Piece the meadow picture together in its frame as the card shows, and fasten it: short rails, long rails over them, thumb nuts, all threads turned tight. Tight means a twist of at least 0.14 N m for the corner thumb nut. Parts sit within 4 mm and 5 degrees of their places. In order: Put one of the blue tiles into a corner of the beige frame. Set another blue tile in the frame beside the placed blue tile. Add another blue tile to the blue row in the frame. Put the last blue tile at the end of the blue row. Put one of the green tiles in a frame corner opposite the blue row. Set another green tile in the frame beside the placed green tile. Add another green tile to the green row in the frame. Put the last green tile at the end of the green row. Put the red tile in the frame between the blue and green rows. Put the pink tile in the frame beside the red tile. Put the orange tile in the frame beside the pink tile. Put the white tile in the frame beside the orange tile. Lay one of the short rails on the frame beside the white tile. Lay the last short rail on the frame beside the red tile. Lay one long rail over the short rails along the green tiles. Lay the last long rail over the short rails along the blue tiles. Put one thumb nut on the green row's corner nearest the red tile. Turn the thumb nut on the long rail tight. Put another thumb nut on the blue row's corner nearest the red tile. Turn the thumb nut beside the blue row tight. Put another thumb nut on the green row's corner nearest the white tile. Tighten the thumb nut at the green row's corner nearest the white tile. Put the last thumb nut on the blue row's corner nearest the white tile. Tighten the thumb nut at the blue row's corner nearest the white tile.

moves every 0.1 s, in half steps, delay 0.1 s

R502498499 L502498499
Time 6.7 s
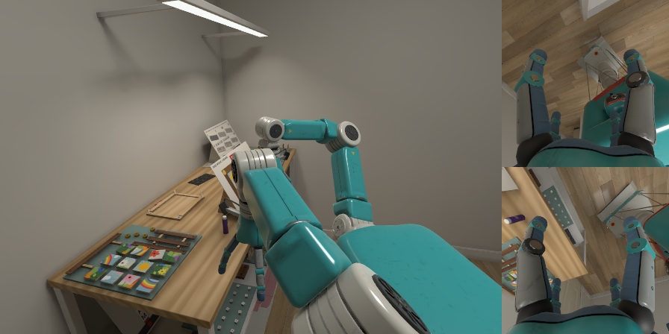C521 R511599443500600500505500400126t500427623i572500623m500572623r428500623e576563472 L498598359499600500496500600126t500573623i573500623m500427623r427500623e520559291

R502494499 L502494499
R502486499e506482494 L502484499e494496500
R503474501e509466489 L503472501e492488501
R504462501e511454488 L503464501e492478501
R503454501e509448489 L502456499e494472502
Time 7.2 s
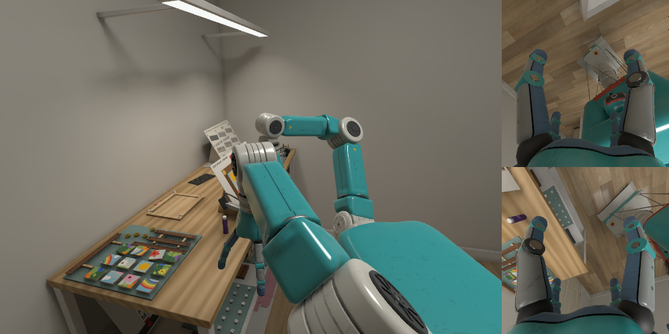C521 R512595443500600500505500400126t500427623i572500623m500572623r428500623e577559470 L498594359499600500496500600126t500573623i573500623m500427623r427500623e519558291

R502446499e508446487 L502446499e497466503
R502444499e506446486 L502444499e499464504
R502450499e507450489 L503452501e499464503
R500458500e506452492 L500458500e498466501
R500458500e504452494 L500456500e500464500
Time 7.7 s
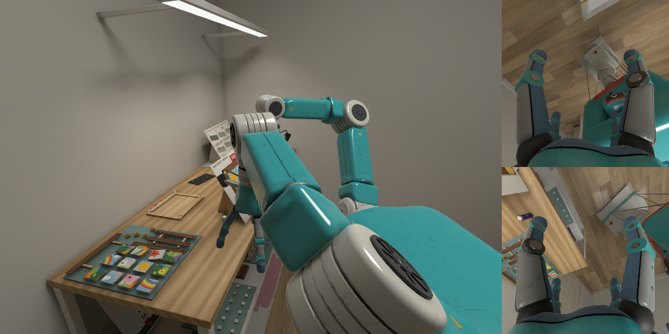C521 R512582443500600500505500400126t500427623i572500623m500572623r428500623e579545467 L498581359499600500496500600126t500573623i573500623m500427623r427500623e518549292

R503456501e504452494 L502454499e500462500
R503454501e504452494 L502454499e498462501
R500454500e504452494 L500454500e499462503
R500456500e502454493 L500456500e499464503
R500458500e504456494 L502460499e498466501
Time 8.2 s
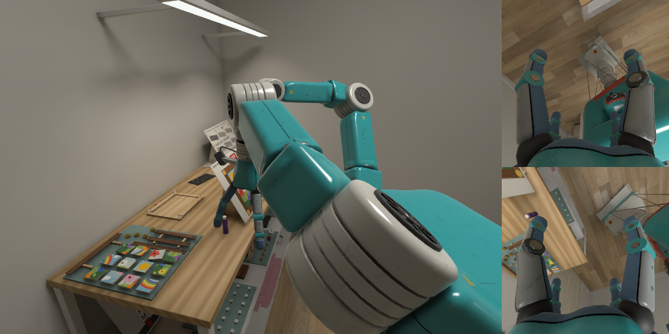C521 R512570443500600500505500400126t500427623i572500623m500572623r428500623e580532465 L498569359499600500496500600126t500573623i573500623m500427623r427500623e518539292

R502458499e503456495 L502460499e498466501
R502458499e503456497 L500460500e498464501
R502458499e503454495 L501458502e498462501
R500456500e503452495 L503454501e498462501
R500456500e503454495 L502456499e498464501
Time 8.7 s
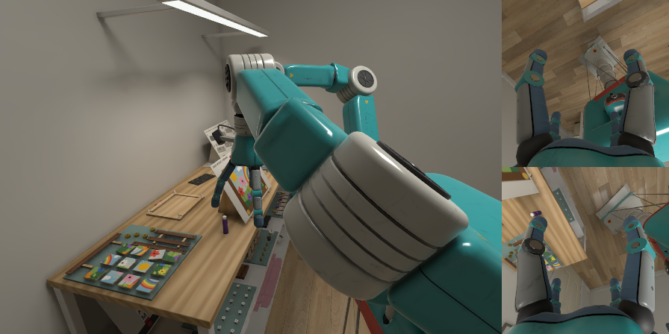C521 R511559443500600500505500400126t500427623i572500623m500572623r428500623e580520464 L498558359499600500496500600126t500573623i573500623m500427623r427500623e518529292

R502456499e503456495 L500458500e498466501
R502462499e503458497 L500462500e496468499
R501470502e503460501 L502470499e492470496
R501482502e501474502 L502482499e492484496
Le496498499
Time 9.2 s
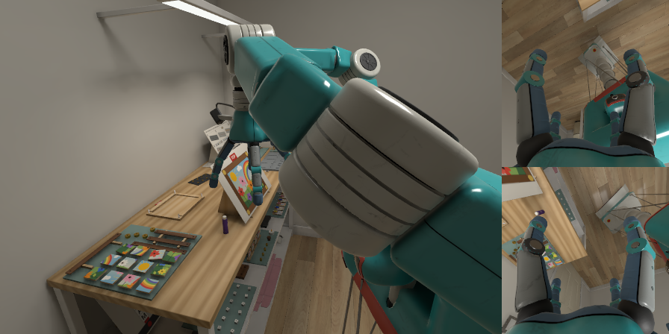C521 R511550443500600500505500400126t500427623i572500623m500572623r428500623e581508463 L498549359499600500496500600126t500573623i573500623m500427623r427500623e517520292

R502498499
hold
hold
hold
B500500499
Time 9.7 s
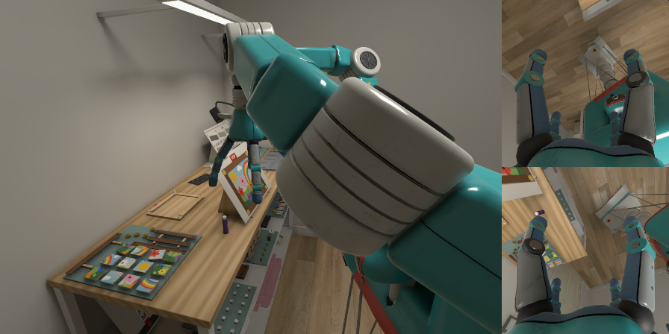C521 R511550443500600500505500400126t500427623i572500623m500572623r428500623e581507463 L498549359499600500496500600126t500573623i573500623m500427623r427500623e516520292

B501500494
B502500486
B503500476
B504499467
B506498460
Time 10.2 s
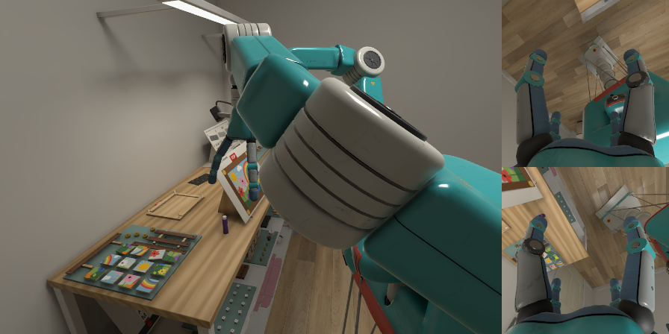C521 R515550446500600500500500400126t500427623i572500623m500572623r428500623e584507462 L498549362499600500500500600126t500573623i573500623m500427623r427500623e514520294

R501498502 L501498502 B507497455
B508496448
L501498502 B509495442
R504496500 B510493440
B510491441
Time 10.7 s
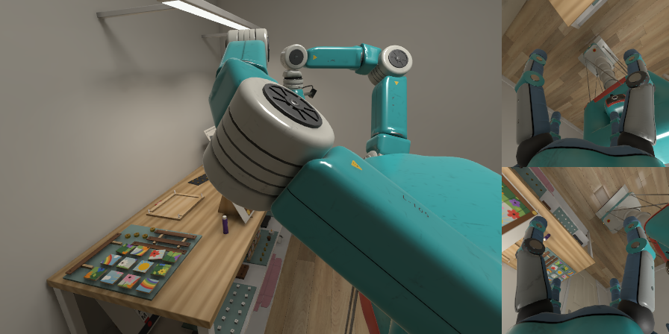C521 R532550457500600500480500402126t500427623i572500623m500572623r428500623e602507459 L498549379499600500521500598126t500573623i573500623m500427623r427500623e501520308

B511489437
B511488432
B511486433
B511483435
B512481434
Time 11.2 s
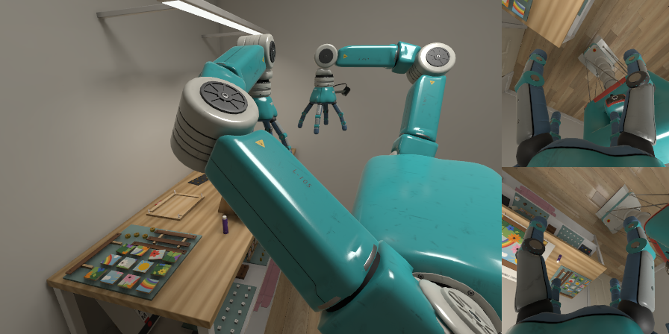C521 R559550466500600500452500412126t500427623i572500623m500572623r428500623e626507448 L503549401499600500548500588126t500573623i573500623m500427623r427500623e485520332

B513479436
B513477436
B514475439
B515473442
L501498503 B515471446
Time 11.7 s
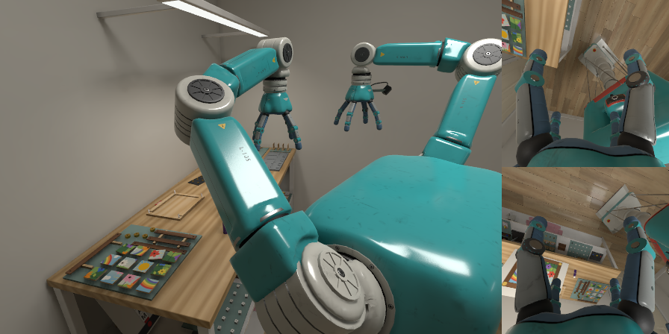C521 R588550467500600500428500431126t500427623i572500623m500572623r428500623e646507430 L515549422500600501572500569126t500573623i573500623m500427623r427500623e478520362

R499498502 L499498502 B515470448
B515468454
B514466460
B512465466
B510464474
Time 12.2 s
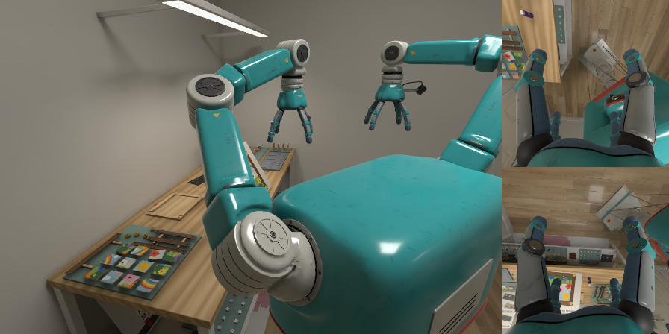C521 R609550464500600500413500450126t500427623i572500623m500572623r428500623e657507412 L528549437500600501587500550126t500573623i573500623m500427623r427500623e477520388

B509462482
B507461490
R498498502 L498498500 B505460497
B503459503
B502459506
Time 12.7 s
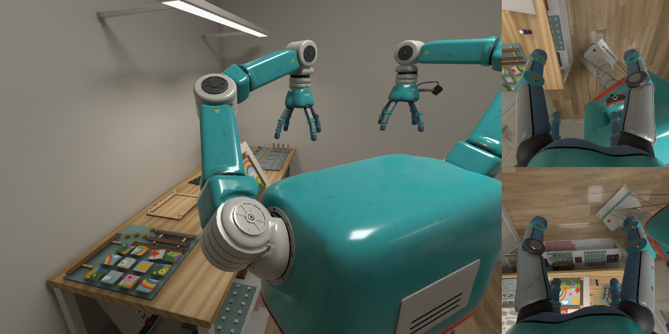C521 R617550462500600500409500459126t500427623i572500623m500572623r428500623e660507403 L533549443500600500592500540126t500573623i573500623m500427623r427500623e479520401

B501459500
B502459487
B504459468
R504498498 L504498500 B507458459
B508456458
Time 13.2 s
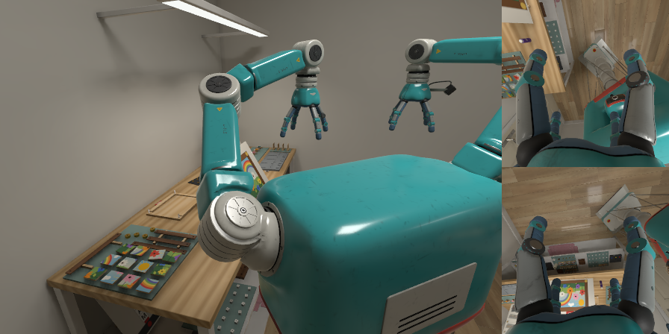C521 R625550457500600500405500468126t500427623i572500623m500572623r428500623e662507397 L540549446500600501595500532126t500573623i573500623m500427623r427500623e481520409

B509456452
B510454450
B510452450
B509451455
B507449465
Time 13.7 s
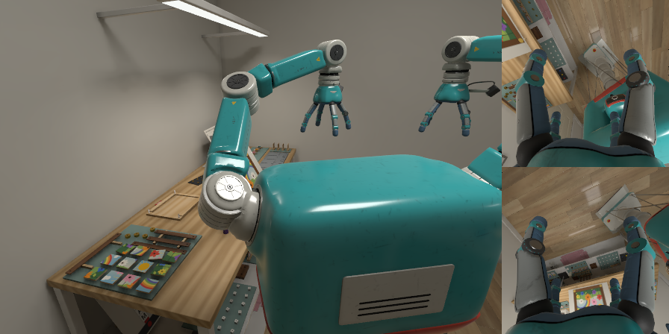C521 R643550443500600500400500492126t500427623i572500623m500572623r428500623e665507376 L558549454500600501600500507126t500573623i573500623m500427623r427500623e492520431

L499498498 B505447476
B503446492
R500498500 B501444507
hold
hold
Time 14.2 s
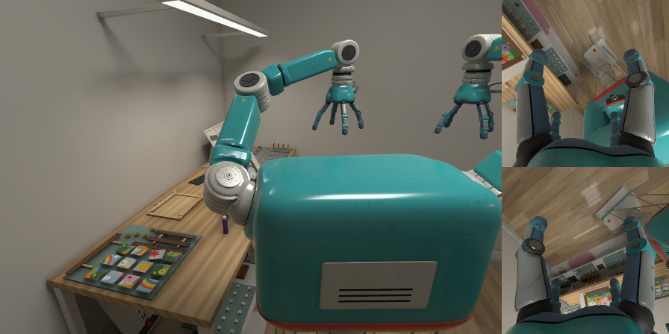C521 R650550438500600500400500503126t500427623i572500623m500572623r428500623e664507366 L567549457500600501600500497126t500573623i573500623m500427623r427500623e500520444

hold
hold
hold
hold
hold
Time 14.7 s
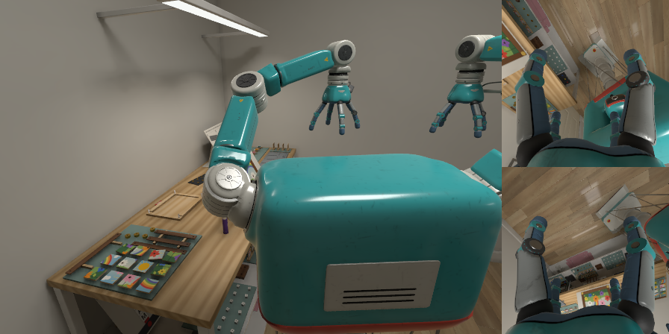C521 R649550440500600500400500500126t500427623i572500623m500572623r428500623e664507369 L565549457500600501600500499126t500573623i573500623m500427623r427500623e497520442

hold
hold
B500500500 E501500
E513501
E536502
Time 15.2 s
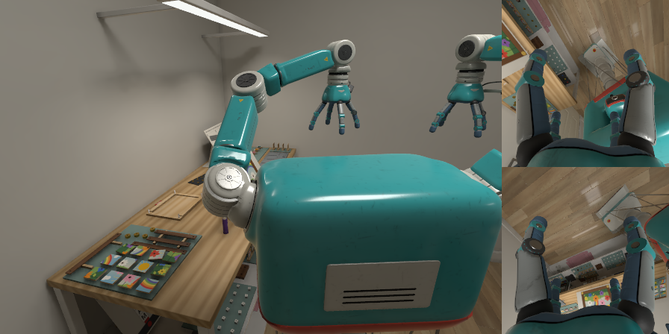C521 R648550441500600501400500499126t500427623i572500623m500572623r428500623e664507370 L564549458500600501600500501126t500573623i573500623m500427623r427500623e497520442

R504498494500502500500 L504498501500502500500 E568505
E599507
E626509
R498498502500498500500 L498498500500498500500 E645510
R498498508 L498500504 E655510
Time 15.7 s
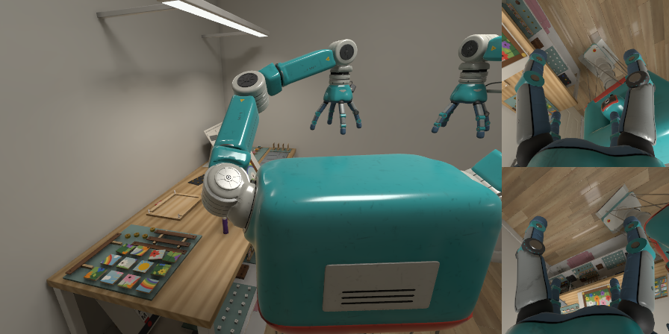C521 R649550439500600501400500501126t500427623i572500623m500572623r428500623e664507369 L565549457500600501600500498126t500573623i573500623m500427623r427500623e498520443

E655510
E645510
L497496496 E626509
E598507
R500498503 E564504
